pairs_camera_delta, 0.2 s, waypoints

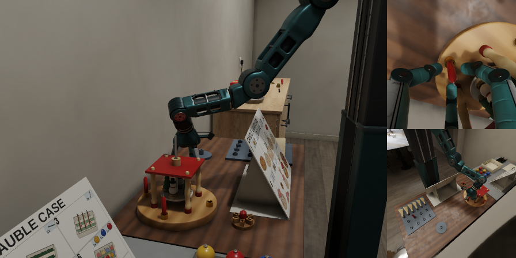R -21 149 1267, 3 98 19, -31 19 -93, 34, tips 0 -25 152, 22 13 152, -22 13 152. Base. Camera 612, -1 -96 -29

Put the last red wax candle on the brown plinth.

position x=+1 y=-16 z=+2 rotation rx=+0.0 ry=+0.5 rz=+0.2 grip=+1 thumb thumb_x=+0 thumb_y=+0 thumb_z=+0 index index_x=+1 index_y=+0 index_z=+0 middle middle_x=+0 middle_y=+0 middle_z=+0 | base forward=+0 left=+0 turn_left=+0.0
